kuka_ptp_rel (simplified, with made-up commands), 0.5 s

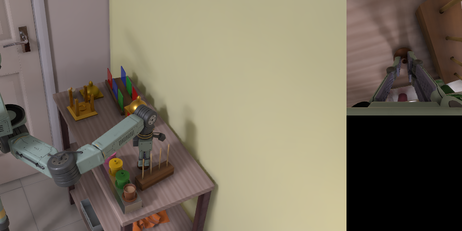R joints 77 103 -82 96 -76 96 38, 684 -243 30, 0 0 -100, -31 -95 0, 14. Torso joints 574. Base. Camera 117 -1295 1288, 42 64 -64, 87 -49 8

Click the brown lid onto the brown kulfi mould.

PTP_REL {A1 -0.03, A2 2.06, A3 1.97, A4 -1.23, A5 1.79, A6 1.59, A7 0.06}
GRIP(0.1)
